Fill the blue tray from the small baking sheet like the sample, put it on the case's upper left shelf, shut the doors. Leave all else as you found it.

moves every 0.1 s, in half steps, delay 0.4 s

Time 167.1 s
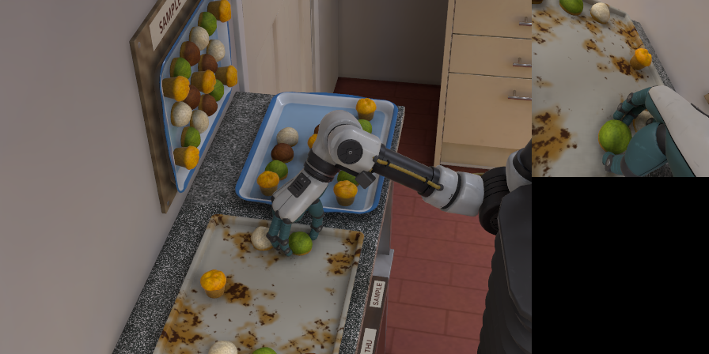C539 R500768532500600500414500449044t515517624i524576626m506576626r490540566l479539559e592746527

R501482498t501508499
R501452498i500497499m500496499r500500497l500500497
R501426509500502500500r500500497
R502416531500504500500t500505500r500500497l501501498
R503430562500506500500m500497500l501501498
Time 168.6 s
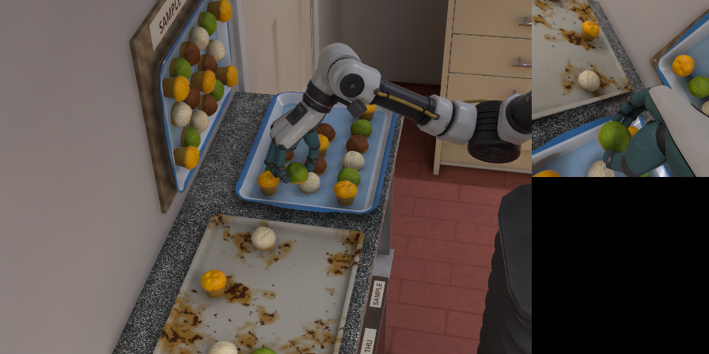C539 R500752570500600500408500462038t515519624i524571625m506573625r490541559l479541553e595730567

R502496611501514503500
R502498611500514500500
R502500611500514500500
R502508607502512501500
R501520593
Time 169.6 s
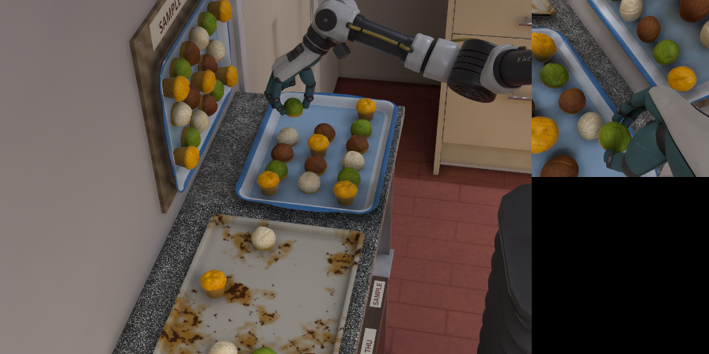C539 R500756625500600499402499482037t515520624i524571625m506572625r490541559l479541553e583709580

hold
R502498496
R502512496
R502536496
R502552496
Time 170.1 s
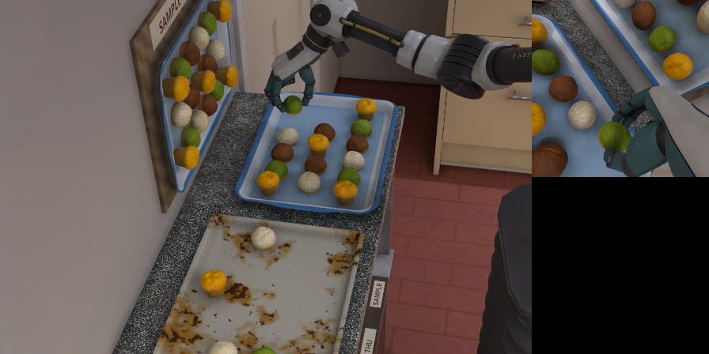C539 R500756627500600500402500481036t515521624i524571625m506572625r490541559l479541553e582709580

R502554496
R502538496
R503516497
hold
R506498496501500498500
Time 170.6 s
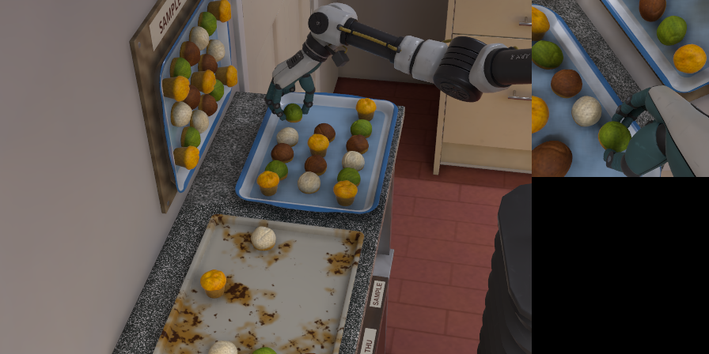C539 R500765627500600500402500481036t515521624i524571625m506572625r490541559l479541553e579709577

hold
hold
R503496497t500503500
R503494497t500501500i500499500m500499500
R503492497t500499500i500501500m500501500
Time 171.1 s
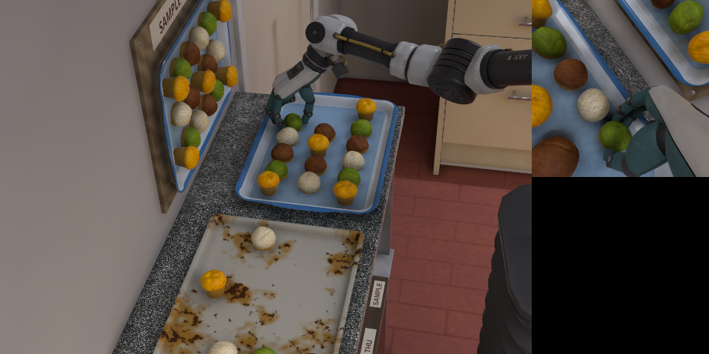C539 R500769627500600500402500481035t516521624i524571625m506572625r490541559l479541553e577709576

R502486496t500497500i500504500m500504500
R502464494t500495500i500506500m500505500
R503438493t500491500i500510500m500509500r500500502l500499502
R501416477t500494500r500499505l501498503
R495414455500504500500l501498503
R488438424500510500500r500500504l501499502
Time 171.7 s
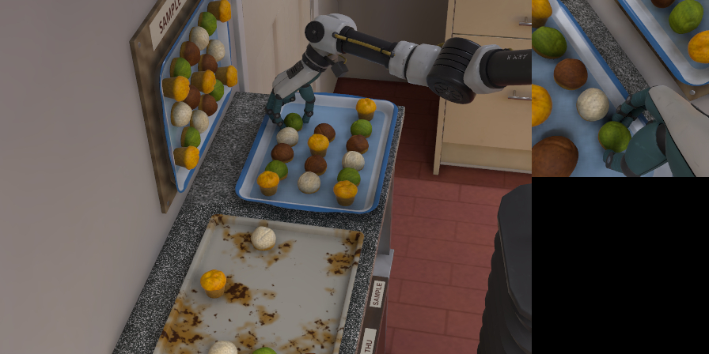C539 R500767627501600500402500481041t515518624i524573625m506575625r490541559l479541553e578709577

R484470401500516500500r500500502l500500502
R481492388497518501500r500500502
R480496386497518501500l500500501
R480496386500518500500l500500501
R481496388500516500500
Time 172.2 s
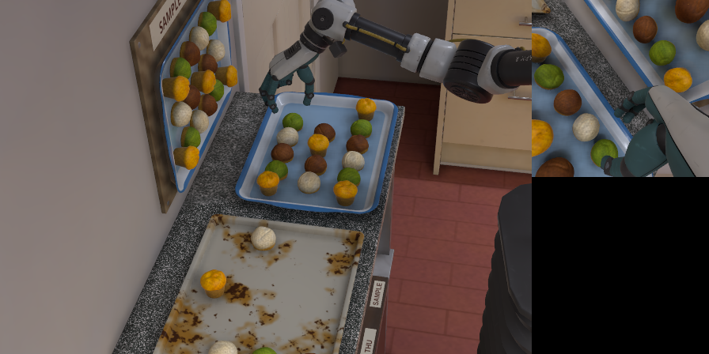C539 R498751617501600501401501486056t515512624i524582625m506582625r490540564l479538557e589715578

R479496388500516500500l500501501
R481498388500516500500
R479496388500516500500
R481496388500516500500
R481496388500516500500
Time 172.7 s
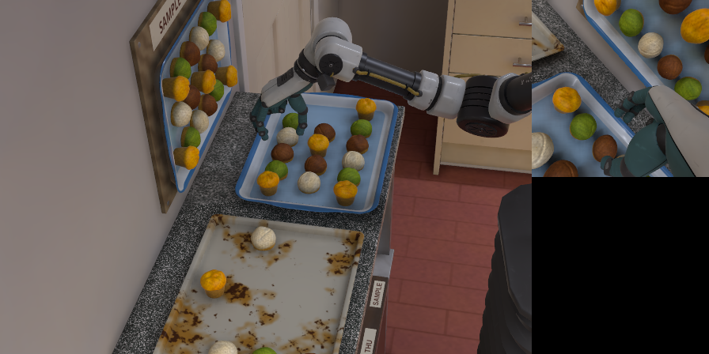C539 R493751589500600500400500501056t515512624i524582625m506582625r490540566l479538559e588729564

R482498391500516500500
R481496393500516500500
R481498393500516500500
R482502400501512498500
R484506412
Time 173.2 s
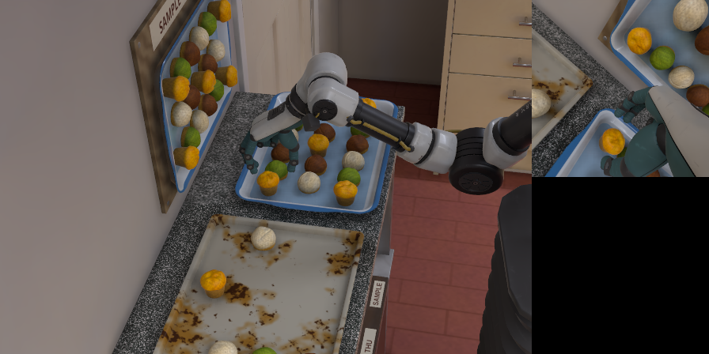C539 R488751561500600500401500515056t515512624i524582625m506583625r490540566l479539559e579739536

R491504447
R498500478
hold
hold
R503520499t500501500i500499500
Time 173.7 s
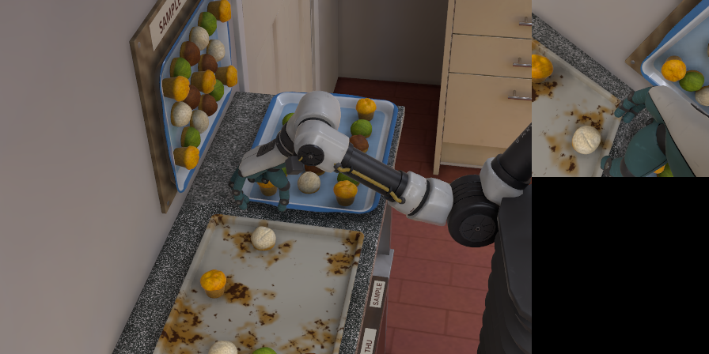C539 R483752537500600500403500525056t515512624i524582625m506583625r490540566l479539559e574738510

R501544498t500506500i499497500m500498500r500500499l500500499
R501562498t500501500i499500500m500500501r499500500l501500500
R501558498499500502500i500499500m500499500
R502552496r500500501l500500501
R503540499
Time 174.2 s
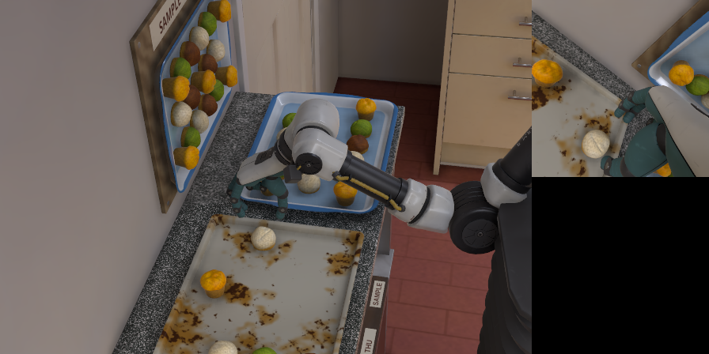C539 R483755536500600500403500525055t515512624i524582625m506582625r490540566l479539559e576739510

R501520498
hold
hold
hold
Rt500505500i500495500m500495500
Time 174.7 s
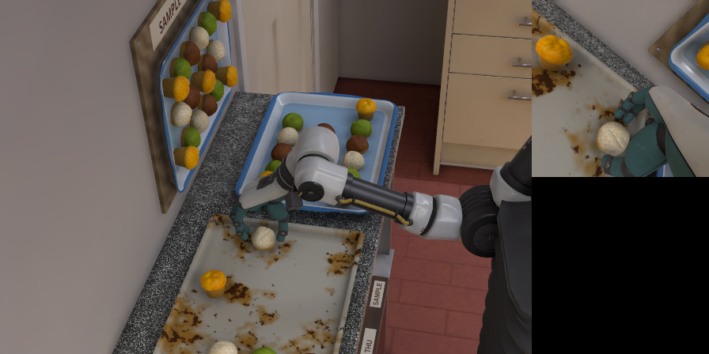C539 R483768537500600499403500525053t515513624i524580625m506581625r490540566l479539560e580741511

hold
Rt500505500i500495500m500495500
Rt500504500i500495500m500495500
Rt500499500i500495500m500495500
Rt500501500i500499500m500499500
Rt500507499i499499499m500499499r500500498l500500498
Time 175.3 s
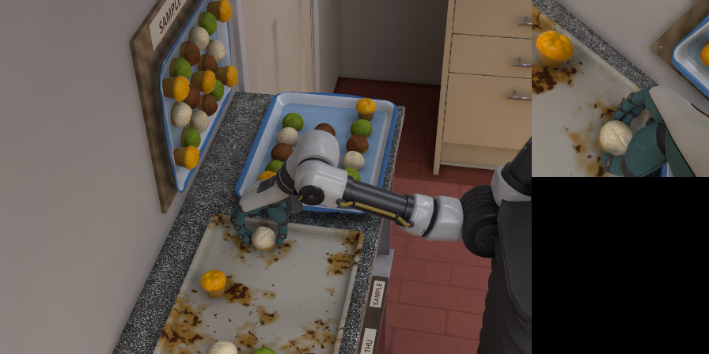C539 R483769536500600500403500525045t515517624i524576625m506577625r490540566l478539560e580741511

Rr500500497l501500497
R503480499t500507499i500497499m500498499r500500497
R503450499i500496500r500500497l501500497
R506424511m500497500r500500497
R516414535r500500497l500500498
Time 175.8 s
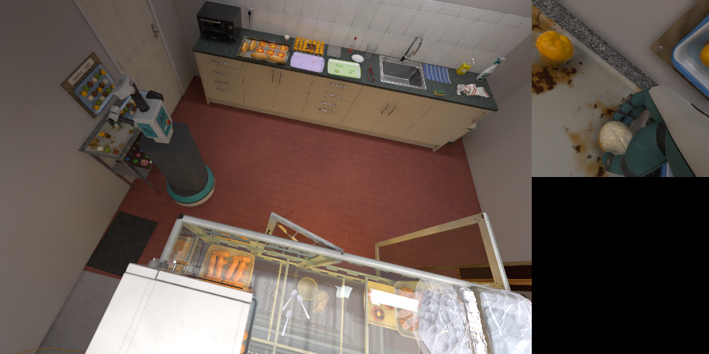C563 R169898574500600500402500521042t515518624i524574625m506575625r490540565l478539559e267870551

R527430567
R536464591
R542488607r500501499l500501499
R544496612
R545496610
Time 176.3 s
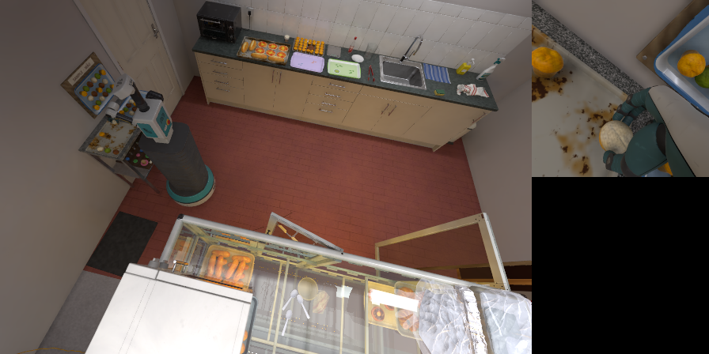C563 R170884578500600500402500521040t515519624i524573625m506574625r490540561l479539555e263869558

R544498607
R543496609
R542496611
R542496611t501506499m500497499r499501499
R542498611
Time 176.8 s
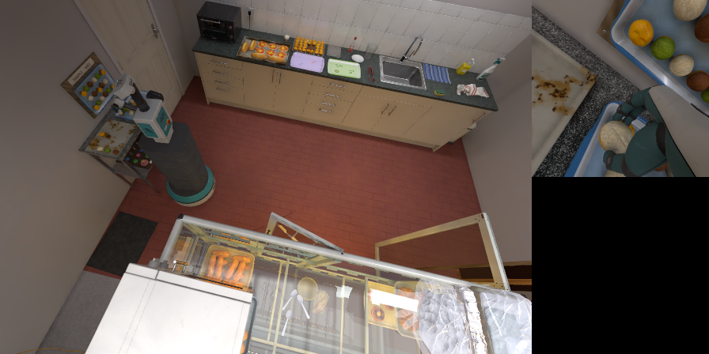C563 R180882605500600500402500521039t515519624i524573625m506574625r490541560l479540554e275868590

R543496609
R542496611
R542496611
R543500609
R540508601
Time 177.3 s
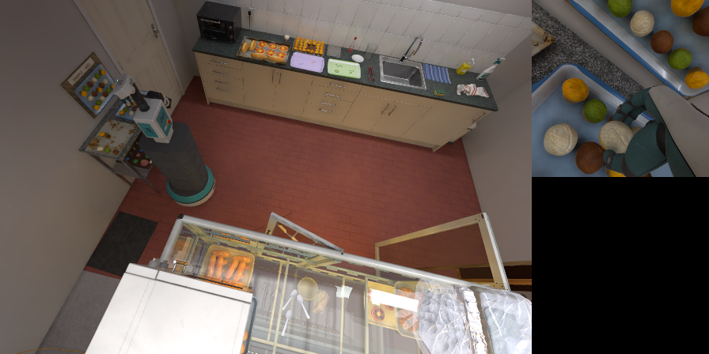C563 R191882634500600499402500521038t515520624i524573625m506573625r490542559l478540554e293852620

R534520590
R524522563
R513512530
hold
hold
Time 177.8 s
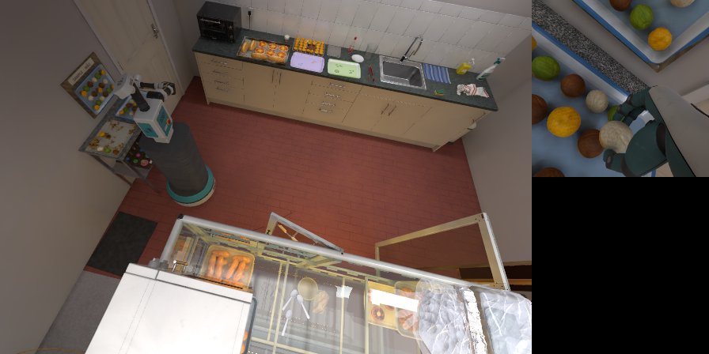C563 R201883661500600499402500521038t516520624i524573625m506573625r490542559l478540554e302833633

hold
hold
R501524498
R501550498
R500560496t500505500i500496500
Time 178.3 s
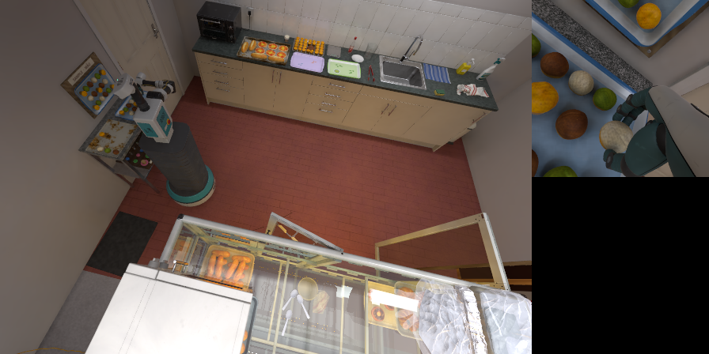C563 R203886668500600500402500521038t516520624i524572625m506573625r490542559l478540554e302832633

R499548497
R499528497
hold
hold
hold
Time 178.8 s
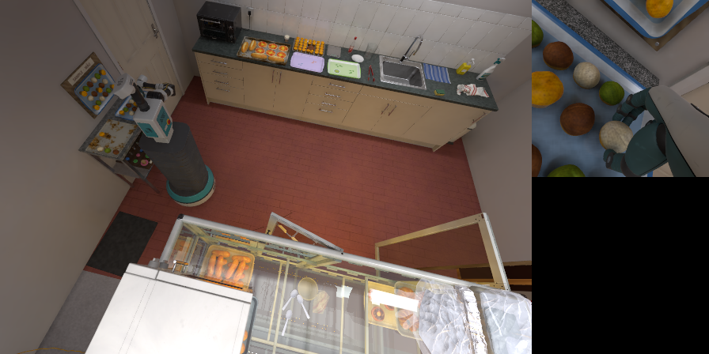C563 R203895668500600499402500521037t515520624i524572626m506573625r490542559l478540554e299841628

hold
Rt500503500i500499500m500499500
R501496498t500499500i500501500m500500501
R501494498t500498500i500502500m500502500
R501486498t500496500i500504500m500504500
R502460496t500491500i500511500m500509500r500500502l500500501
R501432494t500493500i500509500l500499503
R490414474500498500500t500496500l500499504
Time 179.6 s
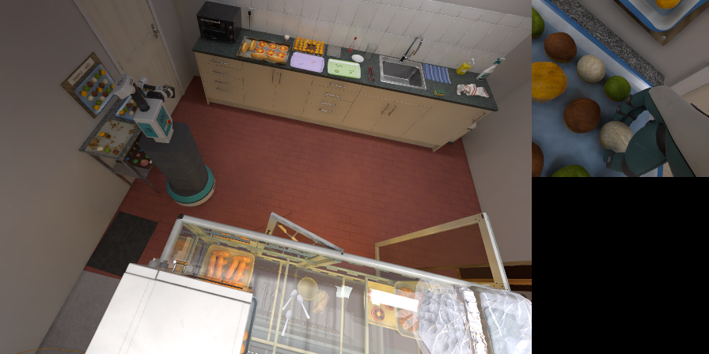C563 R203898668500600499402500521039t515519624i524573626m506573625r490542559l478540554e298842628

R480418447500494500500r500500502l501499504
R466444419500488500500r500500502
R457474400500484500500r500500502
R451494390500482500500r500500502l500500501
R451496388500482500500r500500502
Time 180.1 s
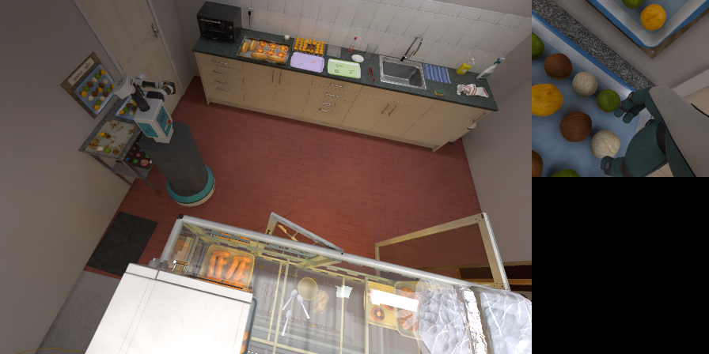C563 R201883663500600500402500520056t515511624i524583626m506582625r490541562l478539558e301833633

R450496388500484500500
R451496388500484500500r500499501
R451498388500484500500r500499501
R452498387500484500500
R451496388500484500500
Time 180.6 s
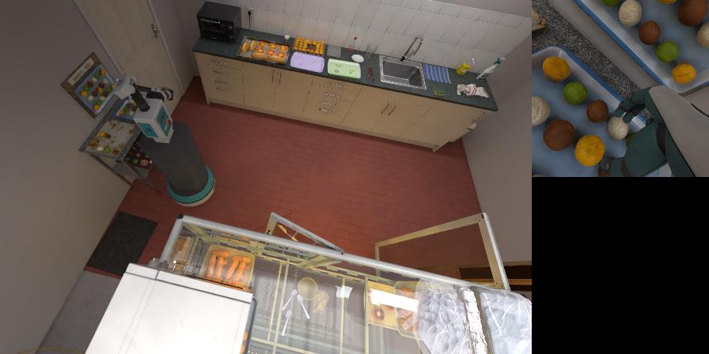C563 R189880637500600500400500505056t515511624i524583626m506582625r490541565l478539559e290849621

R452496391500484500500
R453496389500484500500
R454496387500484500500
R453496389500484500500
R452496391500484500500
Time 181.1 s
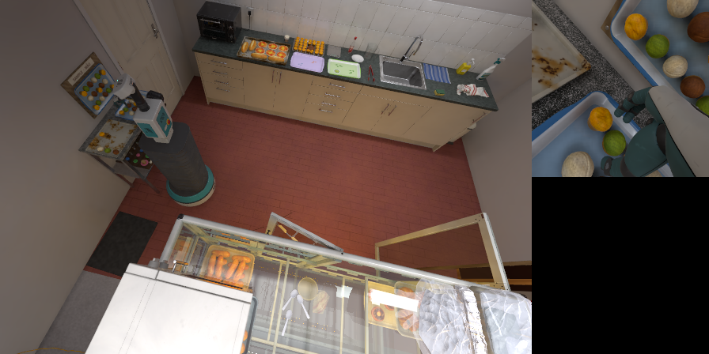C563 R177880609500600500400500492056t515511624i524583626m506582625r490540566l478539559e272863597

R453496389500484500500
R453496389500484500500
R453496389500484500500
R455496390500484500500
R456498393499482502500
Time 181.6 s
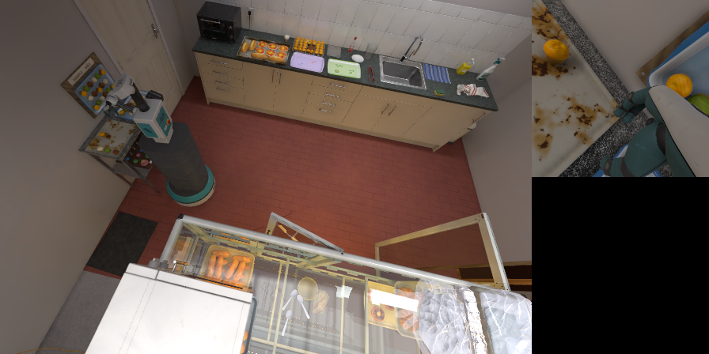C563 R165880582500600500403500478056t515511624i524583626m506582625r490540566l478539559e257864570

R455498394501482503500
R457502400
R463504411500496500500
R479504444
hold
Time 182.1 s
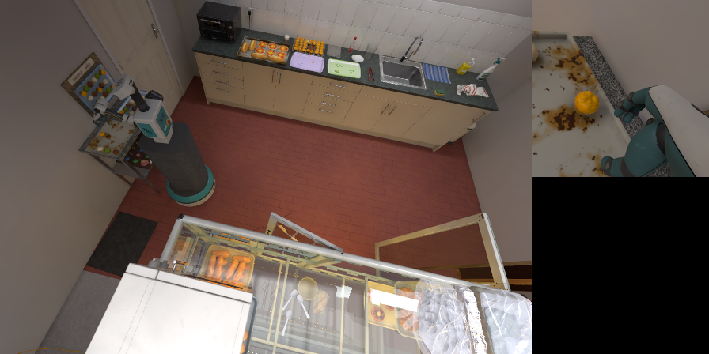C563 R152880552500600500407500462056t515511624i524583626m506582625r490540566l478539559e247857550

hold
R503496499
hold
R502512496t500503500i499499500m500499500
R501540498t500506500i499498500m500497500r500500498l501500498
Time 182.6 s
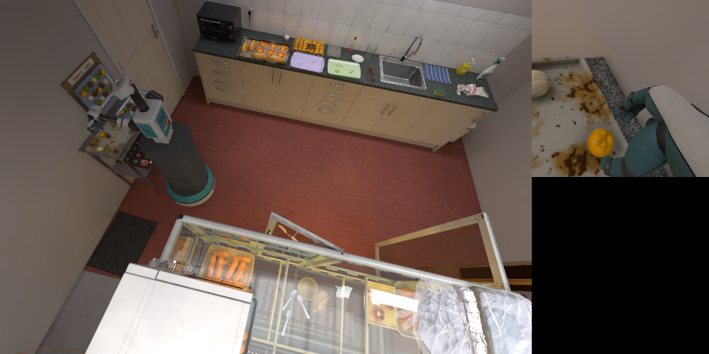C563 R148881543501600500408500462056t515511624i524583626m506582625r490540566l478539559e244853543

R503560499t500502500i500500499m500499500r500500501l501500500
R503560499t500499500i500499500r500500501
R503542499501500503500l500500501
Ri500499500
hold
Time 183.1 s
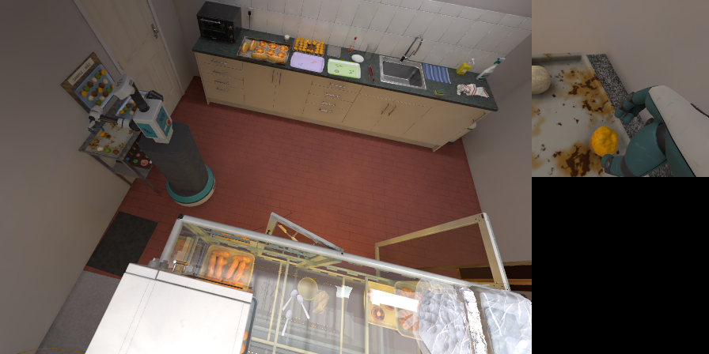C563 R148888543501600500408500462051t515515624i523581626m506580625r490540565l479539559e246854543

R503496499500500500500
hold
Rt500505500i500495500m500495500
hold
Rt500505500i500495500m500495500
R502496496t500504500i500495500m500495500
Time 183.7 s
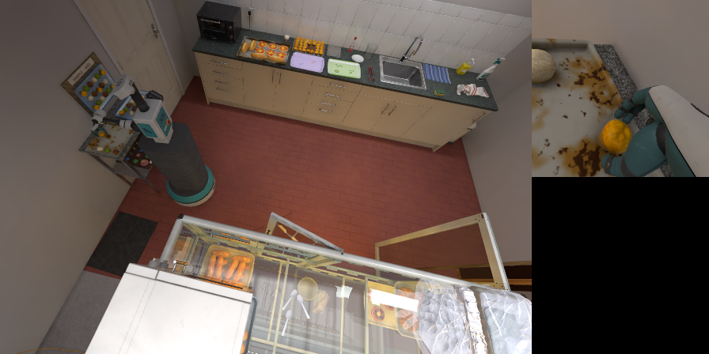C563 R148894543500600500408500461053t515513624i523581625m506581625r490540566l479539560e247856543

Rt500504500i500495500m500495500
Rt500499500i500495500m500500499
Rt500504499i500499499m500499499
Rt500507499i500499499m500498499r500500497l500500498
R501492498m500497500l501500497
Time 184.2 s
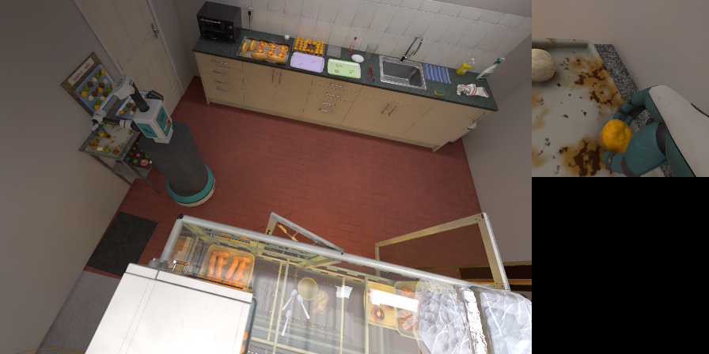C563 R148894543500600500408500461041t515518625i524573626m506574626r490540566l479539560e247856543

R501466498i500498500r500500497
R504438502i500497500r500500497l501501497
R509418519500502500500m500496499
R514420541500504500500i499497500r500501497
R521442575500510500500l500501498
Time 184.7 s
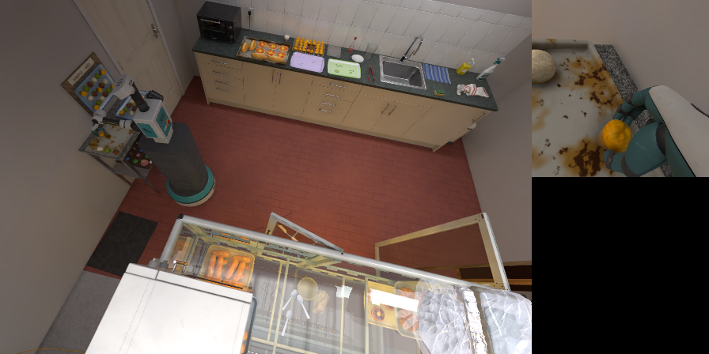C563 R148892543500600500408500461039t515519624i524573625m506574625r490540563l479539557e247855543

R529474596500514500500
R532496609501516498500
R534498610500514500500t501506499
R533498607500514500500
R533496607500514500500
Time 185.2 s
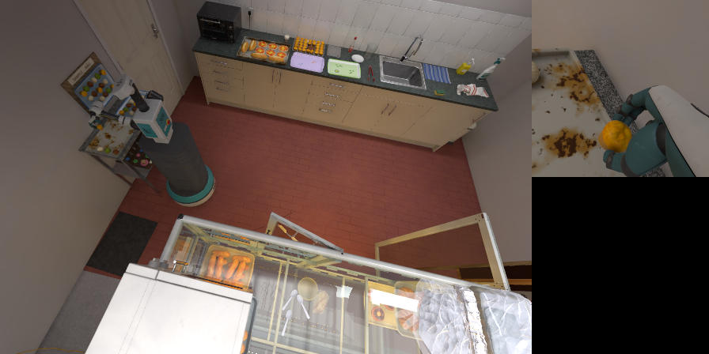C563 R152878556499600500406499467038t515520624i523572625m506573625r490541559l479541554e246856550

R532496609501516498500
R532496609500516500500
R532498609500516500500
R532496609500514500500t500505499i500497499m500496499
R533496607500514500500
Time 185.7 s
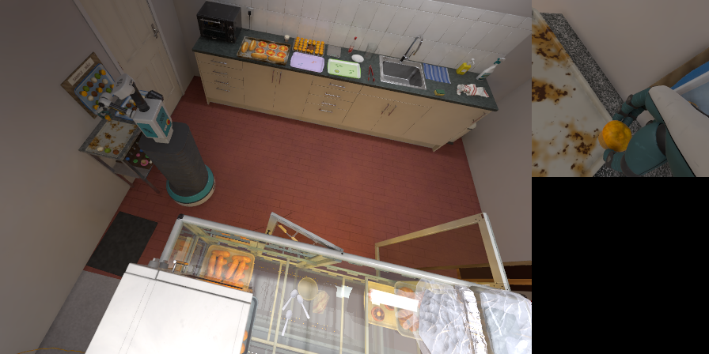C563 R159878584500600500402500480037t516521624i523572626m506573625r490541559l479541553e253861571

R532496609502516501500
R533498607502516501500
R533496607500516500500
R534496610500514500500
R533496607500514500500
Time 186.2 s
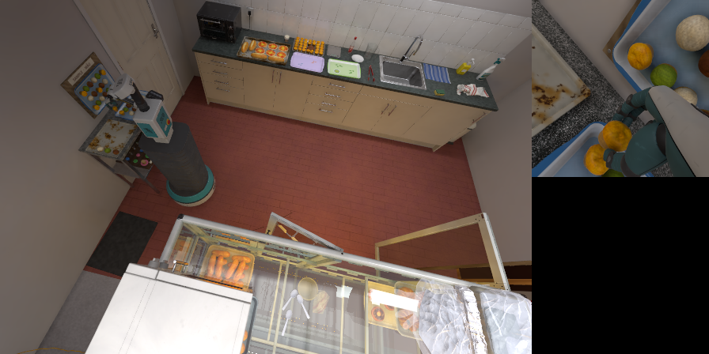C563 R167878612500600500400500493036t516521624i523571625m506572625r490541559l479541553e262859594

R533496607502514501500
R532496609502516501500
R532496609500516500500
R532496609500516500500
R533498607502516501500t499505500
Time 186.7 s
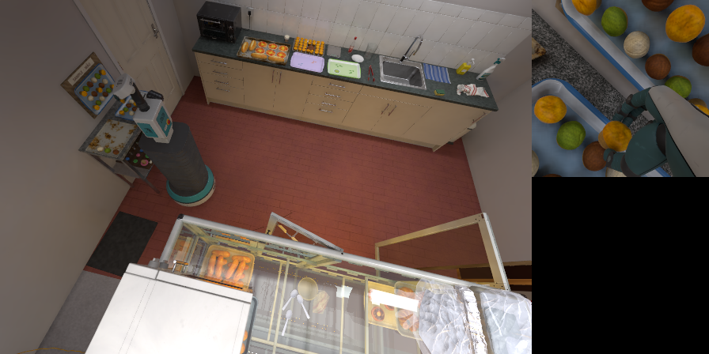C563 R175878640500600500400500506035t516521624i523571625m506572625r490541559l479541553e270851611

R533502602502516501500
R529512592
R523522576
R513518543
hold
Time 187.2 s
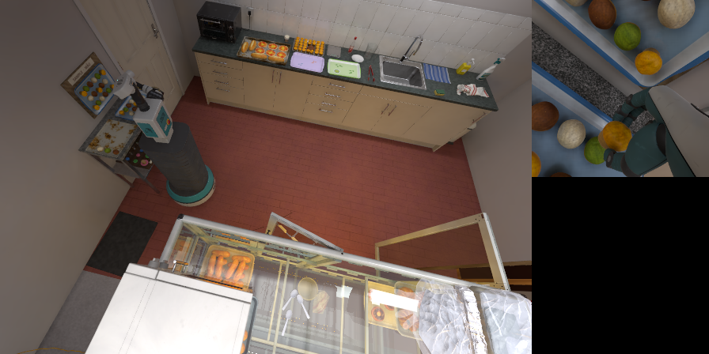C563 R182879668500600499402500519035t515521624i523571625m506572625r490541559l479541553e273842621

R503496497
hold
hold
hold
hold
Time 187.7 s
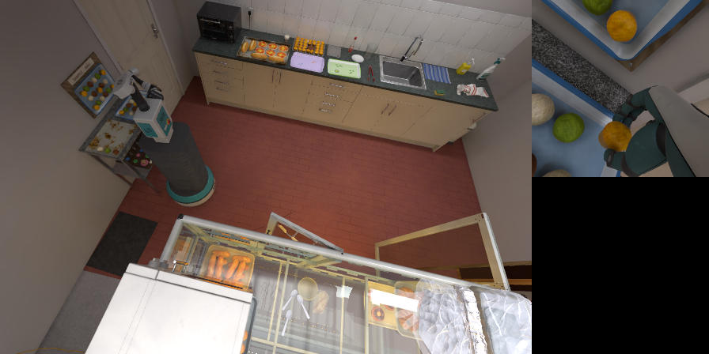C563 R185883678499600500402500521035t515521624i523571625m506572625r490541559l479541553e269838622

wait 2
R504520495
R504546495
R502560495
R502548496
R502526496
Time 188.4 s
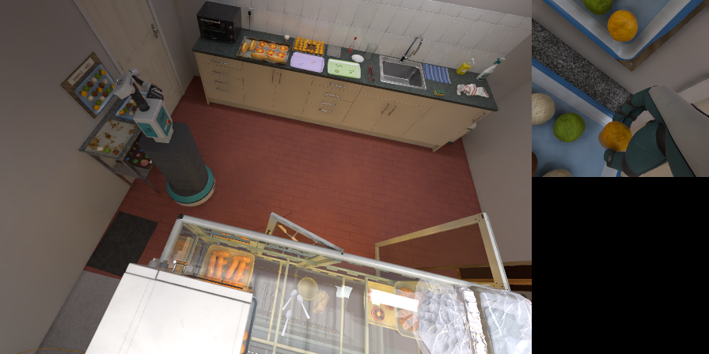C563 R185884679499600500402499521035t515521624i523571625m506572625r490541559l479541553e270838622

hold
R503496497
hold
hold
Rt500503500i500499500m500498500
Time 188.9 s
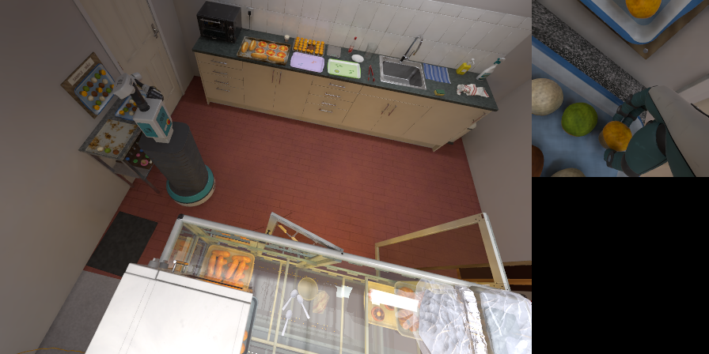C563 R185894678499600500402499521035t515521624i523571625m506571625r490541559l479541553e267840619

R503492497t499500500i499500500m500499500
Rt500498500i500502500m500502500
R503486497t500496500i500505500m500505500
R502464496t500490500i501510500m500511500r500500502l500499501
R501438492t500492499m500508500
R496426470500496500500t500495499m500505500l500500502
R492436444500490500500t501499500i500502500r500500502l500500502
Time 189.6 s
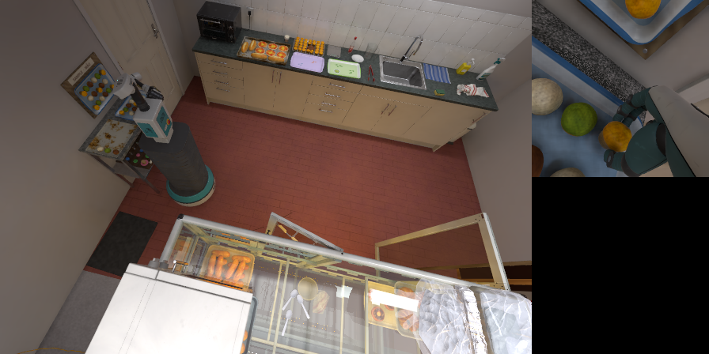C563 R185894678500600500402500521038t514519625i523572625m506573625r490541559l479541553e267840619

R485460416500484500500
R478482398498480499500r500500502l500500502
R475496390498478499500r500500502
R474496387500478500500r500500502l500500502
R477496391500478500500r500500502
